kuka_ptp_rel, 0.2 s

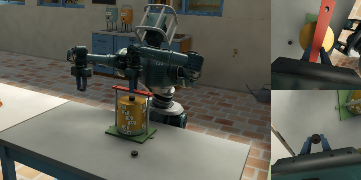R joints 100 62 -79 112 101 -106 -123, 404 -279 220, 1 0 -100, 9 100 0, 31. L joints 114 20 -87 108 115 -94 -1, 345 17 251, 0 -1 -100, -100 -1 0, 30. Torso joints 383. Base. Camera 1578 701 727, -83 -45 -32, -49 87 3

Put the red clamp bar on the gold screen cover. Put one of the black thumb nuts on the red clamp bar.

R: GRIP(0.0)
L: PTP_REL {A1 -0.12, A2 0.03, A3 -0.09, A4 0.12, A5 -0.15, A6 0.12, A7 0.04}
L: GRIP(0.0)
